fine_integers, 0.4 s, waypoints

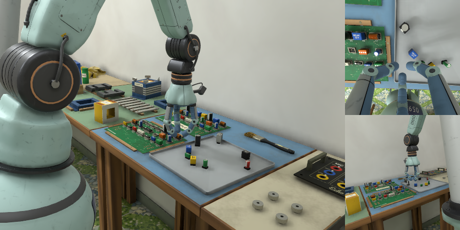R 350 105 71, 0 1 -100, -32 -95 -1, 19, tips 0 -17 146, 15 9 147, -15 9 147. Base. Camera -108 -641 411, 48 82 -31, 87 -49 3
35050,10456,7113,-30902,5027,2,1866,0,-1718,14644,1507,865,14696,-1519,854,14697,0,0,0

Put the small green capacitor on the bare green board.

35955,-399,6433,-29055,11956,54,1872,0,-1707,14679,1513,878,14692,-1525,869,14694,2,1,0
